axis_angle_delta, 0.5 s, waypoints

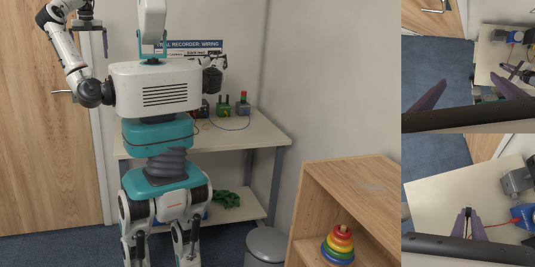R 430 -74 92, 17 22 -96, 79 -62 0, 16. L 484 174 422, 0 0 -100, 0 -100 0, 128. Base. Camera -1088 358 701, 82 -40 -41, -43 -90 2

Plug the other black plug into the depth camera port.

right position: 5.7 1.4 -0.6; rotation: 0.03 -0.05 -1.00 43.7; gripper: 0.0
left position: 0.0 0.0 0.0
base: 0.0 0.0 0.0
